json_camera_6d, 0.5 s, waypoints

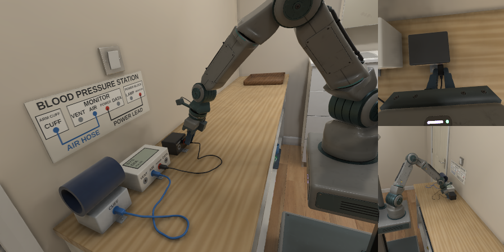R 0 60 808, -24 80 54, 46 -40 79, 14. Base. Camera 1210, -14 -91 -39
{"arm": {"position": [0.000, 0.060, 0.808], "rotation": [-0.858, -0.436, 0.270, 0.455, -0.403, 0.794], "gripper": 0.014}, "base": [0.000, 0.000, 0.000]}

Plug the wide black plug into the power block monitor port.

{"arm": {"position": [-0.002, 0.061, 0.810], "rotation": [-0.858, -0.440, 0.266, 0.454, -0.404, 0.794], "gripper": 0.000}, "base": [0.001, 0.000, -0.001]}
